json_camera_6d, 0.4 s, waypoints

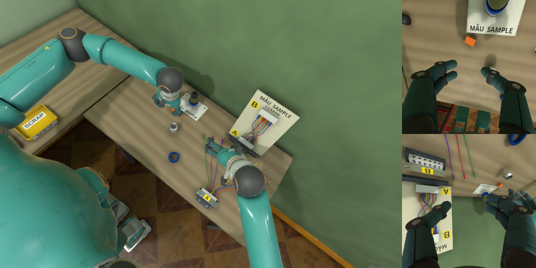R 74 40 686, -16 -29 94, -94 -23 -23, 66, tips 0 -42 145, 12 41 147, -12 41 147. L -131 -103 789, -19 21 96, 78 62 2, 44, tips 0 31 146, 12 -30 146, -12 -30 146. Camera 794, 12 -40 -91
{"right": {"position": [0.074, 0.040, 0.686], "rotation": [-0.287, 0.928, 0.239, -0.944, -0.232, -0.233], "gripper": 0.066, "thumb": [0.000, -0.042, 0.145], "index": [0.012, 0.041, 0.147], "middle": [-0.012, 0.041, 0.147]}, "left": {"position": [-0.131, -0.103, 0.789], "rotation": [0.592, -0.754, 0.285, 0.783, 0.622, 0.021], "gripper": 0.044, "thumb": [0.000, 0.031, 0.146], "index": [0.012, -0.030, 0.146], "middle": [-0.012, -0.030, 0.146]}}

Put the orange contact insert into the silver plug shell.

{"right": {"position": [0.074, 0.041, 0.686], "rotation": [-0.287, 0.928, 0.239, -0.944, -0.232, -0.234], "gripper": 0.066, "thumb": [0.000, -0.042, 0.145], "index": [0.012, 0.041, 0.147], "middle": [-0.012, 0.041, 0.147]}, "left": {"position": [-0.119, -0.121, 0.800], "rotation": [0.974, -0.033, 0.224, 0.052, 0.995, -0.079], "gripper": 0.044, "thumb": [0.000, 0.031, 0.146], "index": [0.012, -0.030, 0.146], "middle": [-0.012, -0.030, 0.146]}}
